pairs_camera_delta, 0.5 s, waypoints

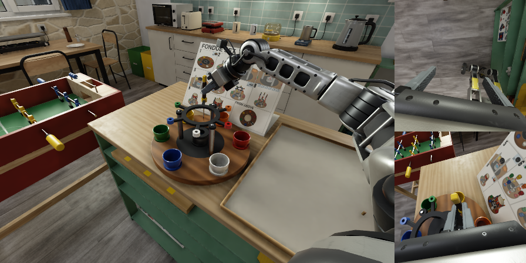R 33 -145 644, -56 31 77, 61 -47 63, 11. L -436 196 107, 0 80 61, 82 -34 45, 110. Base. Head -34 37. Camera 452, 0 -80 -61

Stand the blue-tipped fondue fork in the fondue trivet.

R: position x=+3 y=-2 z=-4 rotation rx=+0.0 ry=+0.2 rz=-0.2 grip=+15 | L: position x=+0 y=+0 z=+0 | base forward=+0 left=+0 turn_left=+0.0
